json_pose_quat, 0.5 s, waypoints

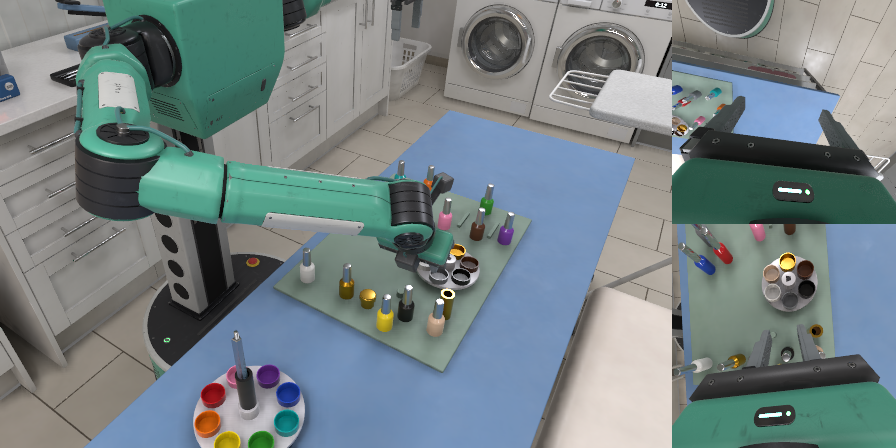R 663 -171 121, -3 53 -85, 100 5 0, 38. L 338 422 310, 1 0 -100, 0 100 0, 110. Base. Camera 881 -823 721, -41 68 -61, 85 52 1
{"right": {"position": [0.663, -0.171, 0.121], "rotation": [0.200, -0.662, -0.697, -0.190], "gripper": 0.038}, "left": {"position": [0.338, 0.422, 0.310], "rotation": [0.004, 0.000, 1.000, 0.001], "gripper": 0.110}, "base": [0.000, 0.000, 0.000]}

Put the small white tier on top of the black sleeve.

{"right": {"position": [0.677, -0.045, 0.116], "rotation": [0.189, -0.689, -0.670, -0.199]}, "left": {"position": [0.338, 0.423, 0.309]}}
